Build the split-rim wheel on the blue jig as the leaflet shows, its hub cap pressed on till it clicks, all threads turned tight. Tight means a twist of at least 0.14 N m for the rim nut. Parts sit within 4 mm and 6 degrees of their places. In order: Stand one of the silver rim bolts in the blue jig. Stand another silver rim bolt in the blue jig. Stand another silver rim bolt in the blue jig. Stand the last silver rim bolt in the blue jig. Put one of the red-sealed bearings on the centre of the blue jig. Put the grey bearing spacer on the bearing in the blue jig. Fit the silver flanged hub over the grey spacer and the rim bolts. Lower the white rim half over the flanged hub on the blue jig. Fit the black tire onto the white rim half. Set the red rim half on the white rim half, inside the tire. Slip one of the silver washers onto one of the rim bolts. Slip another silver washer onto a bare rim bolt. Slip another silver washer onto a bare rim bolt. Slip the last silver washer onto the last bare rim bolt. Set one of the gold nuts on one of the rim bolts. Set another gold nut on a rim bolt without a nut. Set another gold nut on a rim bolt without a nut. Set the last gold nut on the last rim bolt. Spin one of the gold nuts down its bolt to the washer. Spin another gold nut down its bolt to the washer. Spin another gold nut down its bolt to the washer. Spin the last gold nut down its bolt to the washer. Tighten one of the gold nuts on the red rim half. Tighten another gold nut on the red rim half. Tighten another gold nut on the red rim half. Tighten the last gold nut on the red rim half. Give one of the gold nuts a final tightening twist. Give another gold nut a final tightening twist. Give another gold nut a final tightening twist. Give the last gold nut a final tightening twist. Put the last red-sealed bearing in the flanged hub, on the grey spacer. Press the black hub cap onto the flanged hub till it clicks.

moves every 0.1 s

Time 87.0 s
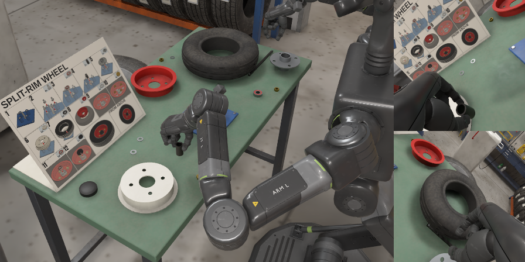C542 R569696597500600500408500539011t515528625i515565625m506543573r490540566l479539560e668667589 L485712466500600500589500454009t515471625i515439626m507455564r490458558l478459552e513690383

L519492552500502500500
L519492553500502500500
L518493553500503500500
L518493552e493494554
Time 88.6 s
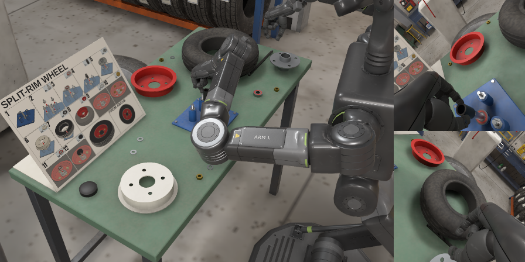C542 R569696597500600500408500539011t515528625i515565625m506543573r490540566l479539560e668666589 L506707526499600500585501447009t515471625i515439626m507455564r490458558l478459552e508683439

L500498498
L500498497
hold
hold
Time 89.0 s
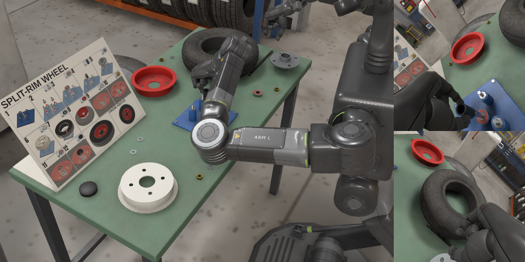C542 R569696597500600500408500539011t515528625i515565625m506543573r490540566l479539560e668666589 L506707525499600501585501447009t515471625i515439626m507455564r490458558l478459552e508683438

hold
L500503499500500499500
L499507500501500499500
L499509499501500499500
L500508499
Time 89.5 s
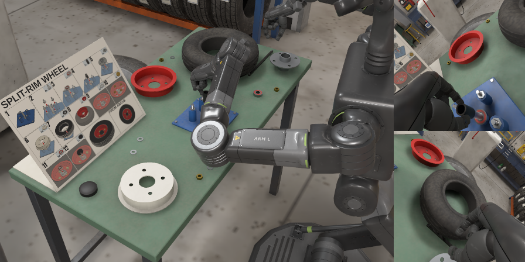C542 R569696597500600500408500539011t515528625i515565625m506543573r490540566l479539560e668666589 L505709526501600501585500447009t515471625i515439626m507455564r490458558l478459552e508685438

L501512499
L501517499
L500520499
L500520499
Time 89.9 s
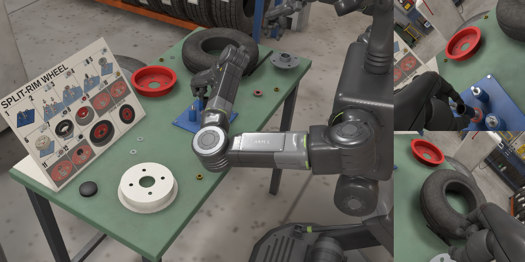C542 R569696597500600500408500539011t515528625i515565625m506543573r490540566l479539560e668666589 L505716526501600501585500447009t515471625i515439626m507455564r490458558l478459552e509689437

L500516498
L500509499
L501504499
hold
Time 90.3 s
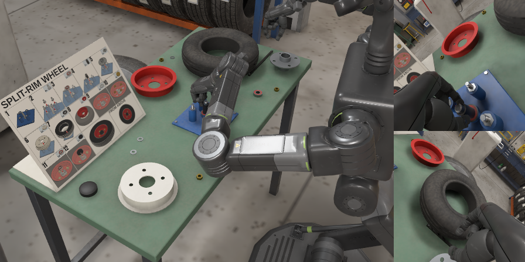C542 R569696597500600500408500539011t515528625i515565625m506543573r490540566l479539560e668666589 L505721526501600501585500447009t515471625i515439626m507455564r490458558l478459552e510692436

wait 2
Lt501496499i501505499
Lt501500500i500501500
Lt500501500i500499500
Lt500502500i500499500
Lt500502500i500498500
Lt500503500i500497500
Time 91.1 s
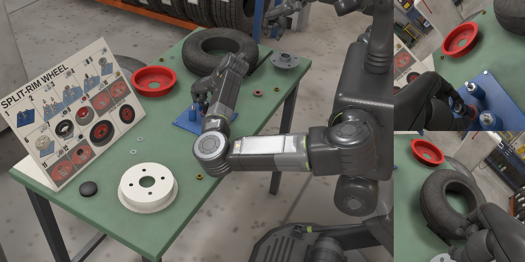C542 R569696597500600500408500539011t515528625i515565625m506543573r490540566l479539560e668666589 L505721526501600501585500447012t515473625i515437626m507455564r490458558l478459552e510692436

Lt500506500i500492499m500500502r500500502l500501502
Lt500503500m500499504r500500504l500501504
Li499496499m500501506r500501503l500500503
Lm500500506r500500502l500500503
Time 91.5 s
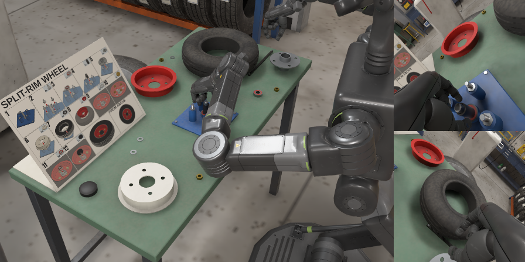C542 R569696597500600500408500539011t515528625i515565625m506543573r490540566l479539560e668666589 L506721526501600501585500447020t515477625i515430625m507455568r490459561l478460556e510692436

Lm500500503r500500502
Li500501500m500500502r500500503
Lm500500502l501500501
Lr500500502
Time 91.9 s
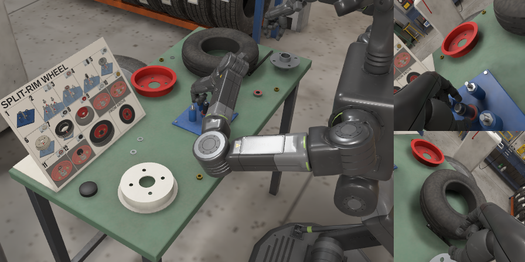C542 R569696597500600500408500539011t515528625i515565625m506543573r490540566l479539560e668666589 L506721526501600501585500447019t515477625i515430625m507456573r490459564l478460558e510692436

hold
Lm499501501r500501501l500501501
Lr500501501
hold
Rt500496501i500506502m500500505 Lr500500501l501500501
Rt500484502i499519502m499505523
Rt500470501i505531501m499529544
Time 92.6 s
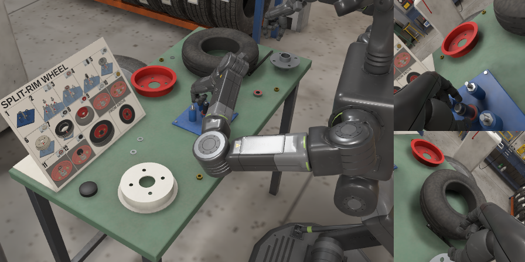C542 R569696597500600500408500539020t515523626i515573627m505543582r490540566l479539560e668666589 L505721526501600501585500447018t515477625i515430625m506457574r490460566l479461559e510692436

Rt500466498i505530498m499552543
Rt500476496i505520496m501551525
Ri505510497m501535506
Rm501516500
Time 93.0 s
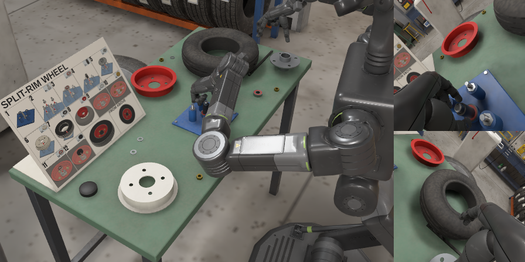C542 R569696597500600500408500539096t515490623i521601626m506599626r490540566l479539560e668666589 L505721526501600501585500447018t515477625i515430625m506457574r490460566l479460560e510692436

hold
hold
R502495499t500502501i500501500m500499500 L499482495
R503492500500501500500m500498500 L498467488e493482496
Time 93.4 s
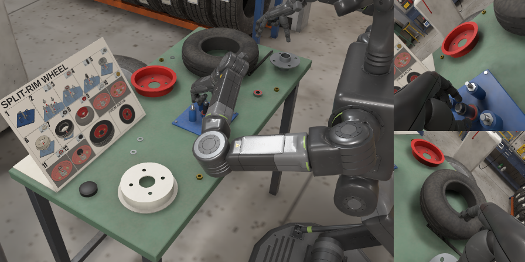C542 R569696597500600500408500539096t515488623i523603625m506606625r490540566l479539560e668666589 L506721526501600501585500447018t515477625i515430625m506457574r490460566l479460560e510691436

R505495502 L496467471500499500500e490483481
R506502502500502500500t500502500i500498500m500498500 L495480455500498500500e491492465
R507505502500502500500t500504501i500497501m500497500 L493488446500498500500
R507506502500502500500t500509502i500495501m500494500r500500499l500500499 L492491444499498500500
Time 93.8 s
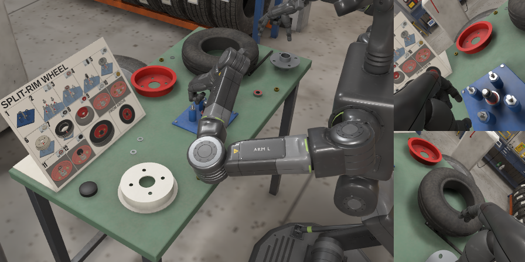C542 R571696598500600499409500541095t515492624i523602625m506603625r490540566l479539560e670667588 L503709509500600502586501449018t515477625i515430625m506457574r490460566l479460560e506687422

R508507503500502500500t500502500i500499500m501500500r500500501l501500500 L491493444499498499500
R507507503501502500500t500507501i500497500m500498500r499500500l500500499 L490493445499498499500
R507507504501502500500t500499499i501501499m500498500r500500501l500500501 L487493446499498500500
R507507503500502500500t500503500i500499500l500501500 L485493447499498500500
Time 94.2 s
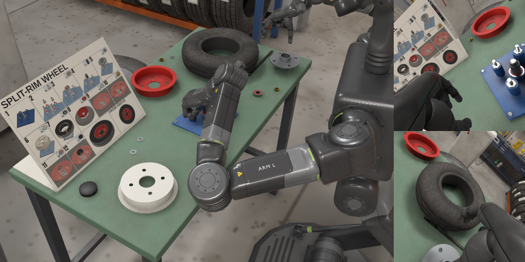C542 R575699600500600500410500544085t515499625i523598626m506599625r490540566l479539559e673667586 L499706486500600501587500451018t515477625i515430625m506457574r490460566l479460560e507687401

R507507503500502500500t501516501i500493501m500491500r500501498l500501498 L483493447500498499500e512492447
R507507503500502500500t500502500i500496500m500496500r499500500l501500500 L481492446500498499500e516489446
R507506503500502500500i500498499m500498500r500500501l500499501 L482492447500498500500
R507506503500502500500t500495499i500499499m500499500r500500501 L483493447499498500500
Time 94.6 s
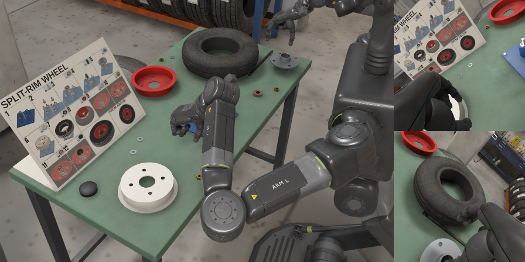C542 R578702602500600500411500546076t515503625i524594626m506593625r490540566l479539559e677667584 L491703464501600501589500454018t515477625i515430625m506457574r490460566l479460560e513683378

R507507503500502500500t500500499i500501500m500498500 L485494447499498500500
R507507503501502500500t501512500i500496501m500493500r500500498l500501498 L487493445500498500500
R507507504501503500500t500502500i500496500m500497500r500500501l501500500 L491493444500498500500
R507507503t500506500i500495500m500496500r500500499l501500500 L495493444500497500500
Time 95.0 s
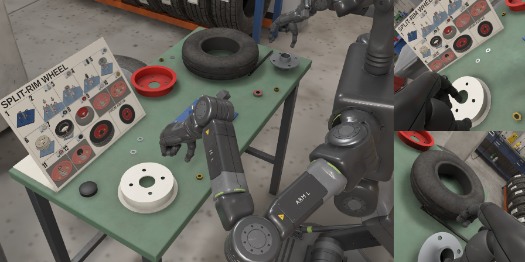C542 R580705603500600500413500549068t515508625i523592626m506589625r490540565l478539559e679667581 L486701445500600501590500456018t515477625i515430625m506457574r490460566l479460560e527678358

R507507504500502500500t500516499i500490500m500491499r500500498l500500498 L499493445
R507507504500502499500t500501500i500498500m500497500r500500501l500500501 L502494445499498500500
R506507504500502500500t500498500i500499500m500499500r500500501l500500501 L504493445499498500500
R506507504500502500500t500493500i500499500m500501501 L505493447500498499500
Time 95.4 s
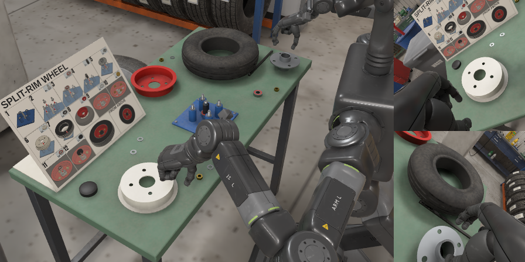C542 R584709605500600500414500552057t515512625i523586626m506584625r490540566l479539559e682667579 L487698419500600500591500459018t515477625i515430625m506457574r490460566l479460560e548666342

R507508504500502500500 L504493452500498499500
R506507504500502500500m500499500 L503495461500498500500e540479488
R503504503 L501498478
hold
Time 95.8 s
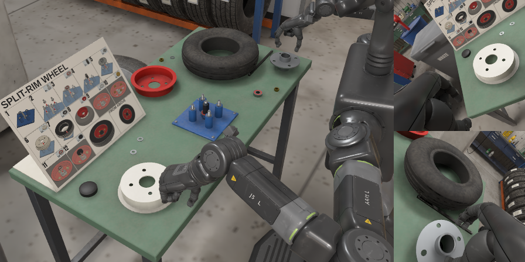C542 R587712606500600500416500554058t515510625i523583626m506583625r490540566l479539559e684667577 L489696402500600500592500461018t515477625i515430625m506457574r490460566l479460560e564657336

R498500501
hold
L499499500
hold
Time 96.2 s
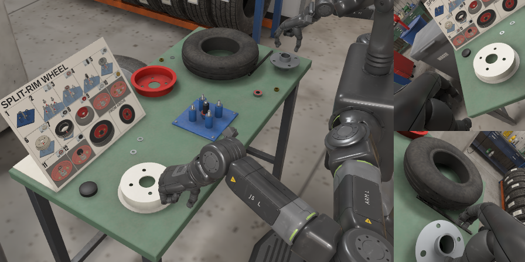C542 R586712606500600500416500554058t515510625i523583626m506583625r490540566l479539559e684667578 L489696402500600500592500461018t515477625i515430625m506457574r490460566l479460560e564657336

R500501500
R499510501e499503500
R498520501e498503501
R498523501
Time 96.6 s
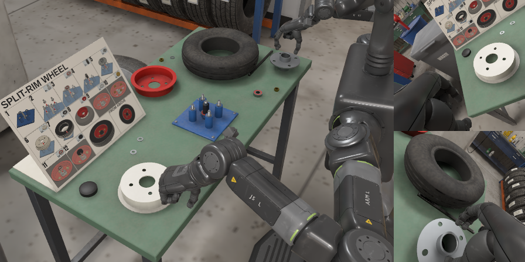C542 R586716606500600500416500554058t515510625i523583626m506583625r490540566l479539559e684667578 L489696402500600500592500461018t515477625i515430625m506457574r490460566l479460560e564657336

R499520500500501500500
R499516500
R499510500
hold
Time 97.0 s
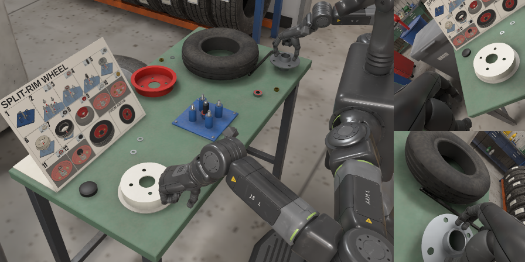C542 R586723606500600500416500554058t515510625i523583626m506583625r490540566l479539559e683667578 L489696402500600500592500461018t515477625i515430625m506457574r490460566l479460560e564657336

R499501500
hold
Rt500505500i500497500m500495500
hold
Ri500496500m500495500
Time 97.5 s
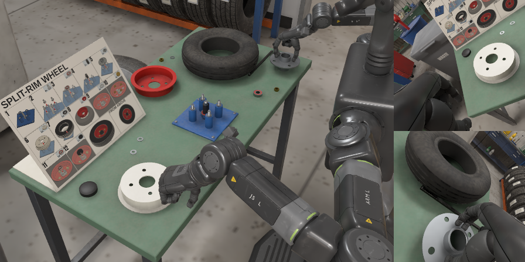C542 R586723606500600500416500555052t515513625i523581626m506579625r490540566l479539559e683667578 L489696402500600500592500461018t515477625i515430625m506457574r490460566l479460560e564657336

Rt500504500i500495500m500495500
Rt500504500i500494500m500495500
Rt500504500i500494500m500495500
Rt500504500i500493500m500495500
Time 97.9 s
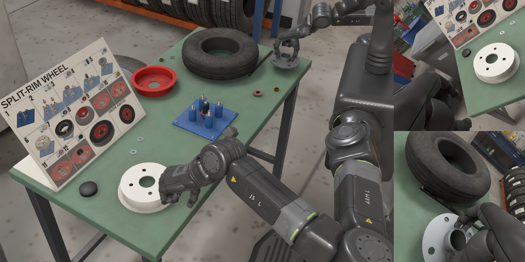C542 R586723606500600500416500555043t515517625i523575626m506575626r490540566l479539559e683667578 L489696402500600500592500461018t515477625i515430625m506457574r490460566l479460560e564657336

Rt499500500i500493500m501500500
Rt500505499i500497499m500498499
Rt501514497i499494498m500494498r500500498l500500498
Rt502518497i499493498m500493498r500500497l501500497
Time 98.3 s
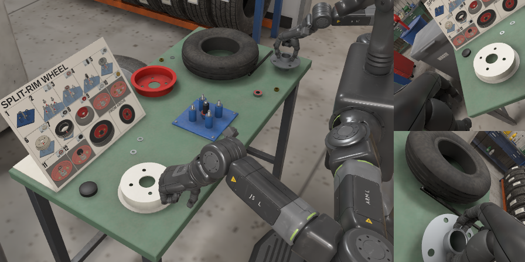C542 R586723606500600500416500555040t515517625i524572626m506573625r490540566l479539559e683667578 L489696402500600500592500461018t515477625i515430625m506457574r490460566l479460560e564657336

Rt501516497r500500497
Rt501516497i499491498m500492498r500500497l501501497
Rr500500497
Rr500500497l500500498
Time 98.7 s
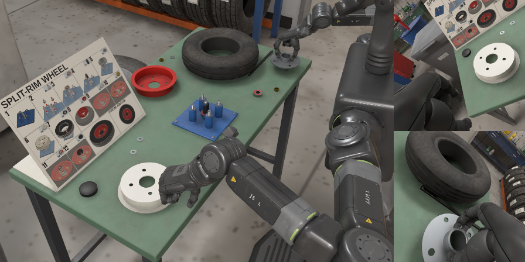C542 R586723606500600500416500555038t515519624i524572626m506573625r490540562l479540555e683667578 L489696402500600500592500461018t515477625i515430625m506457574r490460566l479460560e564657336

Rr500500497l500500498
hold
Rr500501498l500501498
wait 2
R498500501r499501499l500501499
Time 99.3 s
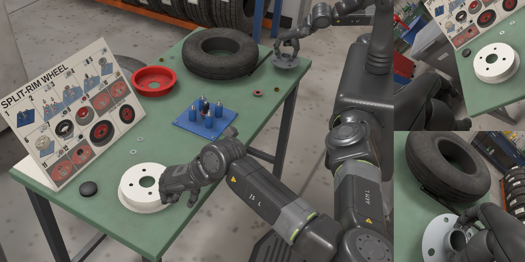C542 R586723606500600500416500555038t515519624i524572625m506572625r490541558l479541552e683667578 L489696402500600500592500461018t515477625i515430625m506457574r490460566l479460560e564657336

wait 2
Rr500501499
hold
R499496500
R499481501
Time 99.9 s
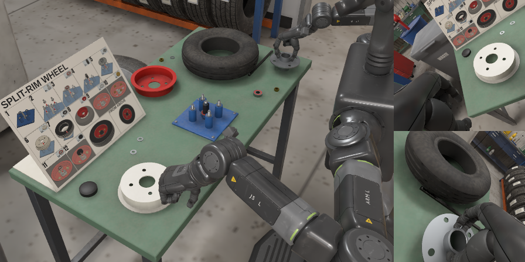C542 R586723607500600500416500555038t515519624i524572625m506572625r490542556l478541551e683667578 L489696402500600500592500461018t515477625i515430625m506457574r490460566l479460560e564657336

R498463500t501517497r500501499e501503499
R494450497e495504504
R486449493t502520496i499490498m499491497
R471460488t502522495i499489498m499490497
